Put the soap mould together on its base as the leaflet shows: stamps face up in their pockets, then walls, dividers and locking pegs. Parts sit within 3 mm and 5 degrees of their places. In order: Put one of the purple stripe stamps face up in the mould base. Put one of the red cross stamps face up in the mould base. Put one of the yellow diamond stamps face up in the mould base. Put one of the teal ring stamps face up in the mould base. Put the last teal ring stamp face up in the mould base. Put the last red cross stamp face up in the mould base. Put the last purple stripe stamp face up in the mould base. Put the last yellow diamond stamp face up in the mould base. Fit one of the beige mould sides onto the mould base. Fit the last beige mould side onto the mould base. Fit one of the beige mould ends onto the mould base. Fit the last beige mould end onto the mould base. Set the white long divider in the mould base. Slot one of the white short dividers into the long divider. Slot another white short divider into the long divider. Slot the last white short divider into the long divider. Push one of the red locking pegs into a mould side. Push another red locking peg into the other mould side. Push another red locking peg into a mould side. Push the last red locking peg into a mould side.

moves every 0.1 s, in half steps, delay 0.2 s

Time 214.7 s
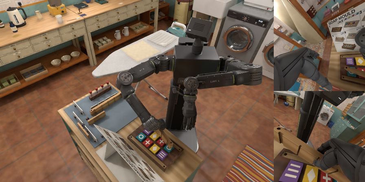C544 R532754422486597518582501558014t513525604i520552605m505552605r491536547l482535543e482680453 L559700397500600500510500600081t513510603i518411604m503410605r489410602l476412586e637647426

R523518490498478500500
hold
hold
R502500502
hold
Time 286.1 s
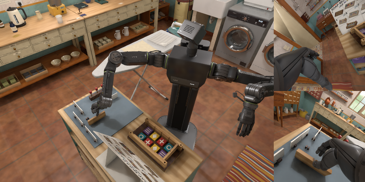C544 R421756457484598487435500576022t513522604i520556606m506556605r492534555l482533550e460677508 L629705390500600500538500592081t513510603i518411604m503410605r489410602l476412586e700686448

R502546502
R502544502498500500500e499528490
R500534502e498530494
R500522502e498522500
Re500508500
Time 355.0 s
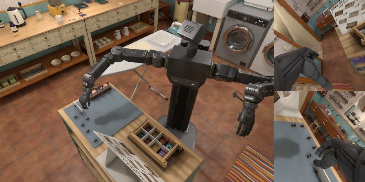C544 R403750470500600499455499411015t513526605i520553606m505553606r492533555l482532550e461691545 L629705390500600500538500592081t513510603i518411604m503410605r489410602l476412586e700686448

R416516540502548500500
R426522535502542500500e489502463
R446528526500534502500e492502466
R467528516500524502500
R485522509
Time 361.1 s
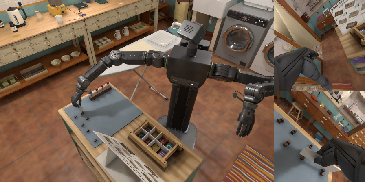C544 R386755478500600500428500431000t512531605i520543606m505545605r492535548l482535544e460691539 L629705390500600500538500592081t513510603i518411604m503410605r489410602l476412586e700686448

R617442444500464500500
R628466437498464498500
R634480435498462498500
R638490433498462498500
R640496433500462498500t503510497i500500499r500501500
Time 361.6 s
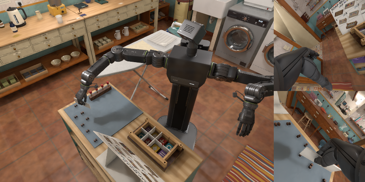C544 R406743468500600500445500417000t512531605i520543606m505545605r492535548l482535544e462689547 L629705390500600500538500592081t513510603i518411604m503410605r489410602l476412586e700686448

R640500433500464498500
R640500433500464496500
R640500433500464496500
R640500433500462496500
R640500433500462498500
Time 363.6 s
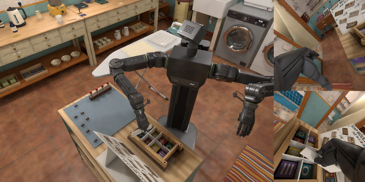C544 R512742412502600501540500408000t513532605i520543606m505545605r492536548l482535544e464687493 L629705390500600500538500592081t513510603i518411604m503410605r489410602l476412586e700686448

R605512449498472498500
R587516458498476498500
R560522472498482500500
R537526484498488500500
R518520493
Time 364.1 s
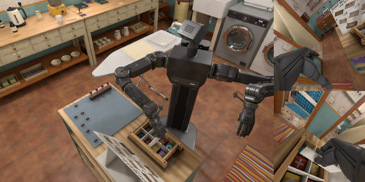C544 R534744400503600502558500419000t513532605i520544606m505545605r492536548l482535544e474690476 L629706390500600500538500592081t513510603i518411604m503410605r489410602l476412586e700686448

hold
hold
hold
hold
hold
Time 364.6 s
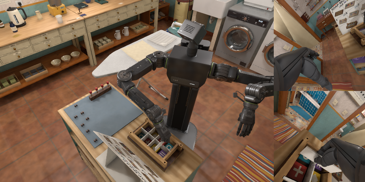C544 R538748398502600501561500421000t513532605i520544606m505545605r492536548l482535544e476691474 L629706390500600500538500592081t513510603i518411604m503410605r489410602l476412586e700686448

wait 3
Ri500498499
hold
R496500504
hold
hold
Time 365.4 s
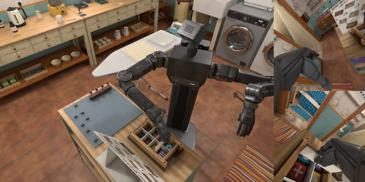C544 R538748398502600501561499421000t513532605i520543606m505545606r492536548l482535544e476691474 L629706390500600500538500592081t513510603i518411604m503410605r489410602l476412586e700686448

hold
hold
R498502504498498500500
R498506506496498500500
R498508506
R498508506
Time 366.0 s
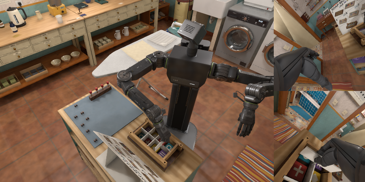C544 R537748399502600501562499421000t513532605i520543606m505545606r492536548l482535544e476692474 L629706390500600500538500592081t513510603i518411604m503410605r489410602l476412586e700686448

R498510504e500502500
R498514502e502502498
R498512502
R498508502
hold
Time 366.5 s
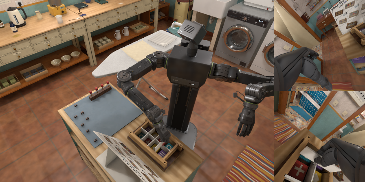C544 R537750399502600500562498422000t513532605i520543606m505546606r492536548l482535544e476692474 L629706390500600500538500592081t513510603i518411604m503410605r489410602l476412586e700686448

hold
hold
hold
hold
hold
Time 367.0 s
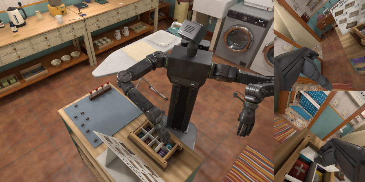C544 R537751399502600500562498422000t513532605i520543606m505546606r492536548l482535544e476693474 L629706390500600500538500592081t513510603i518411604m503410605r489410602l476412586e700686448

hold
R500490502
R500484502498500502500
R500480504494502504500
R502482504493502509500
R502488504489502513500
R504494504489502513500
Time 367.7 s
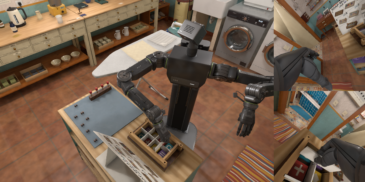C544 R537749399501600498562498421000t513532605i520543606m505546606r492536548l482535544e475691474 L629706390500600500538500592081t513510603i518411604m503410605r489410602l476412586e700686448

R502498502491502511500
hold
hold
hold
hold
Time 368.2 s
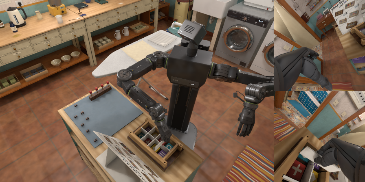C544 R538748399494600493561498421000t513532605i520543606m505546606r492536548l482535544e476690474 L629706390500600500538500592081t513510603i518411604m503410605r489410602l476412586e700686448

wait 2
R498500504503500492500
R496500504507500487500
R496498502507500487500
hold
R498498502i499498499
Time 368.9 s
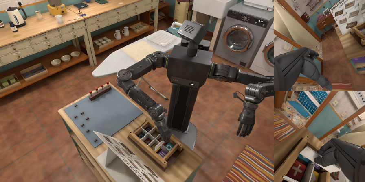C544 R538749399497600495561497421000t513532605i520544606m505546606r492536548l482535544e475691474 L629706390500600500538500592081t513510603i518411604m503410605r489410602l476412586e700686448

R500498502500500498500
hold
hold
hold
R498502502500498500500
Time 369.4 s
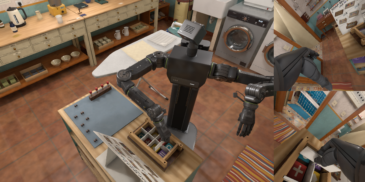C544 R538748399500600496561497421000t513532605i520543606m505546606r492536548l482535544e475691475 L629706390500600500538500592081t513510603i518411604m503410605r489410602l476412586e700686448

hold
R498504502
R500504504
R500510504
R500514504
R498514502
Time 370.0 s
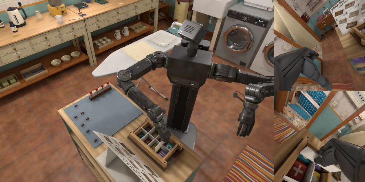C544 R537749399500600496561497421000t513532605i520543606m505546606r492536548l482535544e475692475 L629706390500600500538500592081t513510603i518411604m503410605r489410602l476412586e700686448

R498510502
hold
hold
hold
hold
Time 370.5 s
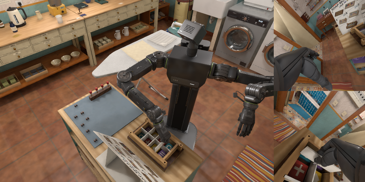C544 R537752399500600496561497421000t513532605i520543606m505546606r492536548l482535544e475693474 L629706390500600500538500592081t513510603i518411604m503410605r489410602l476412586e700686448

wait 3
R500516502e504502496
R500534502
R500548502
R498552504
R498546504
R498536504
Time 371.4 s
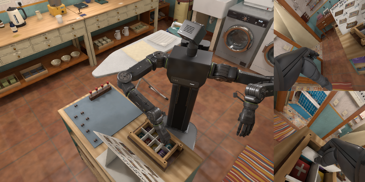C544 R538757399500600496561497421000t513532605i520543606m505546606r492536548l482535544e476695474 L629706390500600500538500592081t513510603i518411604m503410605r489410602l476412586e700686448

R500522504
hold
hold
hold
hold
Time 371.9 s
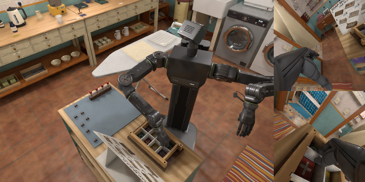C544 R538762399500600496561497421000t513532605i520543606m505546606r492536548l482535544e477698474 L629706390500600500538500592081t513510603i518411604m503410605r489410602l476412586e700686448

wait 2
Rt501505499i500499500m500499500
R498500502t500499500i500501500m500499500
Rm500501500
Rt500498500i500502501m500502500
Rt500498500i500503501m500503500
Rt500498500i500506501m500503500
Rt500496500i499509500m500504500r500499502l500500501
Rt500498500i500508500r500498503
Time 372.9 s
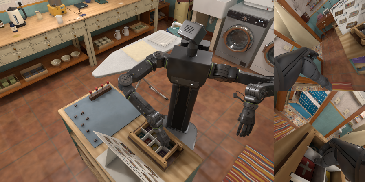C544 R537763399500600496561497421007t512529605i520547607m505549606r492536548l482535544e477698474 L629706390500600500538500592081t513510603i518411604m503410605r489410602l476412586e700686448

Rr500498503l501498503
R500498502i501500499r500499505l500499503
hold
Ri500498499l500500501
Rm500500499l500500501
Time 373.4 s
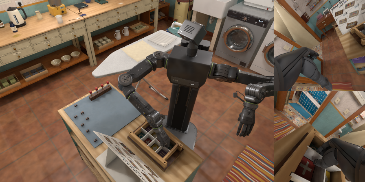C544 R537763399500600496561497421013t512527605i520552606m505552606r492533554l482533547e477698474 L629706390500600500538500592081t513510603i518411604m503410605r489410602l476412586e700686448

Rr500500501l501499502
R500478504
R498442504
R489410513500502500500t500496500i500505500m500505501l500500501e483452515
R472394530502504500500t500491500i500510500m500510501e466440534
R447402552502508500500m500509500e452444561
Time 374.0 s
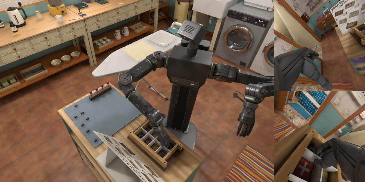C544 R537756399500600496561497421014t512526605i520552606m505553605r492533556l482533550e476695474 L629706390500600500538500592081t513510603i518411604m503410605r489410602l476412586e700686448

R425424575502510500500i500505500e440460588
R408448590502510500500e435472611
R398470599502510500500e440486620
R395486603502510500500e447496630
R395494603502510500500e453502639
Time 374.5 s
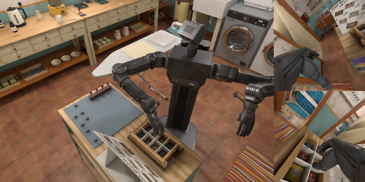C544 R523742413500600496556497417031t512518605i520561606m505561605r492533556l482533550e465686492 L629706390500600500538500592081t513510603i518411604m503410605r489410602l476412586e700686448

R395498603502510500500e465504641
R395500603502510500500
R395500603502512500500
R395502605504512500500
R395502605504510500500
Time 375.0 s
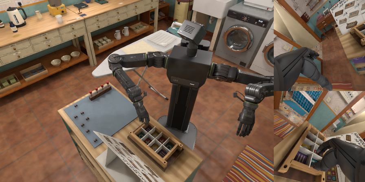C544 R503741433500600496550497414031t512518605i520561606m505561605r492533556l482533550e458687520 L629706390500600500538500592081t513510603i518411604m503410605r489410602l476412586e700686448

R395502605504510500500
R395500603502510500500
R395500603502510500500
R395500603502510500500
R395502603502512500500
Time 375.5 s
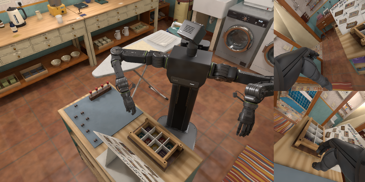C544 R482741453500600497544498410031t512518605i520561606m505561605r492533556l482533550e462690547 L629705390500600500538500592081t513510603i518411604m503410605r489410602l476412586e700686448

R393502603502512500500e546512591
R393502603502512500500e543514577
R393500603502510500500e543516569
R395500605502510500500
R395500605502510502500
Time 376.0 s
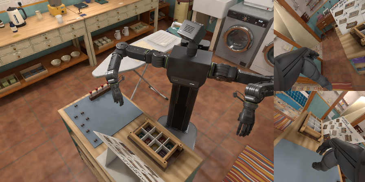C544 R461741473500600498537498407031t512518605i520561606m505561605r492533556l482533550e471692566 L629705390500600500538500592081t513510603i518411604m503410605r489410602l476412586e700686448

R395500605502510502500
R395500605502512502500
R395500603502512500500
R395502603502512500500e509510509
R395502603504510500500e502502502
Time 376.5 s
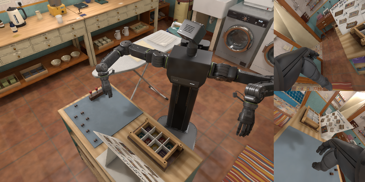C544 R441741493500600498530498405031t512518605i520561606m505561605r492533556l482533550e477693573 L629705390500600500538500592081t513510603i518411604m503410605r489410602l476412586e700686448

R399504603502510500500e496482496
R402506597502510502500e485470487
R414510586502510502500
R425514573502508502500
R444520556502506502500e483488479
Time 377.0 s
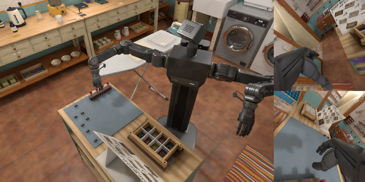C544 R421742513501600499523499403031t512518605i520561606m505561605r492533556l482533550e476691572 L629705390500600500538500592081t513510603i518411604m503410605r489410602l476412586e700686448

R462526539502504502500
R480524523
R491516513502502502500
hold
hold
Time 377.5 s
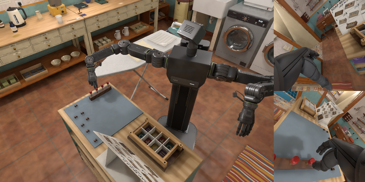C544 R413746520500600499521499402031t512518605i520561606m505561605r492533556l482533550e473690569 L629705390500600500538500592081t513510603i518411604m503410605r489410602l476412586e700686447

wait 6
R504498500
R506498500
hold
hold
hold
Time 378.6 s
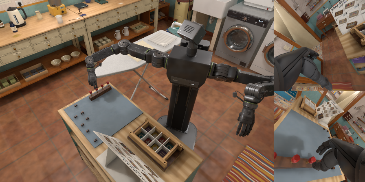C544 R413746521500600500520500402031t512518605i520561606m505561605r492533556l482533550e473690569 L629705390500600500538500592081t513510603i518411604m503410605r489410602l476412586e700686447

hold
R500518500
R500536500
R500544500
R500538500
hold
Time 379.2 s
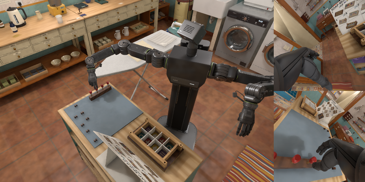C544 R413750520500600500520500402031t512518605i520561606m505561605r492533556l482533550e472691568 L629705390500600500538500592081t513510603i518411604m503410605r489410602l476412586e700686447

R502510500
hold
Rt501505500i500496500m500497500
R502500502t501507500i500494500m500492500
Rt500507500i500494500m500490500
